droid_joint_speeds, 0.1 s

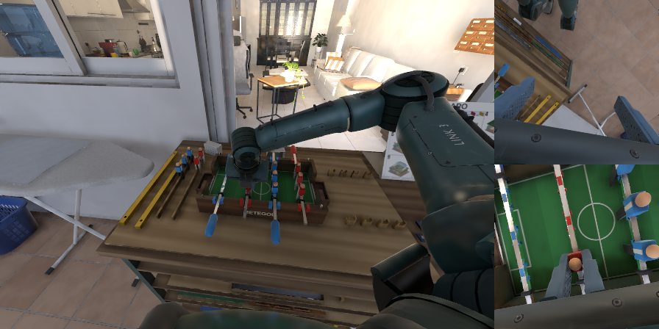R joints 106 39 -116 111 74 -74 -77, 486 -189 83, 32 -17 -93, -48 -88 0, 16. L joints 3 135 40 116 149 -97 46, 266 232 393, 0 0 -100, 0 100 0, 110. Torso joints 401. Base. Head -22 38. Camera 109 -32 481, 73 -30 -61, -37 -93 0

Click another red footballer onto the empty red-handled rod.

[0.09, 0.03, 0.07, 0.00, 0.12, -0.08, -0.09, 1.00, -0.02, 0.01, 0.00, -0.01, -0.01, 0.01, -0.01, 0.00, 0.001, 0.000, 0.000, 0.00, 0.00, 0.00]
